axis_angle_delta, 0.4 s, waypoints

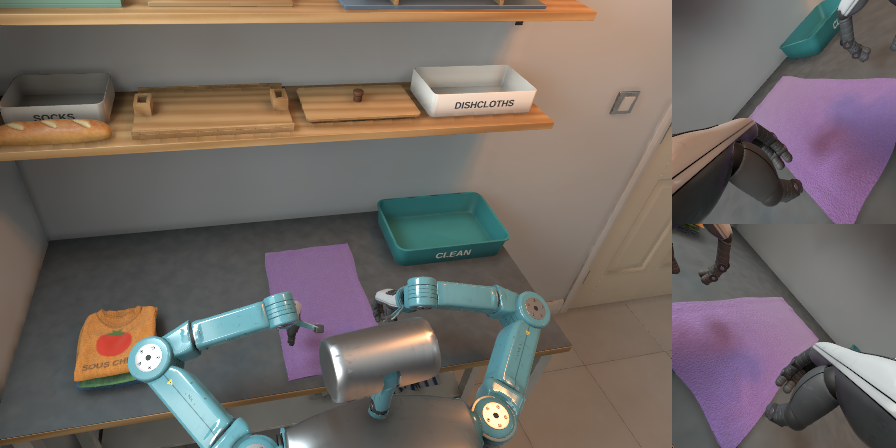R 504 -128 897, -7 0 -100, 97 25 -6, 27, tips 15 26 124, 21 68 126, 4 68 125. L 504 117 898, -7 0 -100, -97 24 7, 26, tips 15 -26 124, 21 -68 126, 4 -67 125. Base. Camera -290 248 1950, 74 -20 -64, -21 -97 7

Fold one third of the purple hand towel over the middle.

right position: 0.1 0.0 0.0; rotation: 0.06 -0.99 0.10 0.9; gripper: 2.7; thumb: 0.0 0.0 0.0; index: 0.0 0.0 0.0; middle: 0.0 0.0 0.0
left position: 0.1 0.0 0.0; rotation: -0.19 -0.93 0.30 0.9; gripper: 2.6; thumb: 0.0 0.0 0.0; index: 0.1 0.0 0.0; middle: 0.0 0.0 0.0
base: -4.0 -0.6 0.0
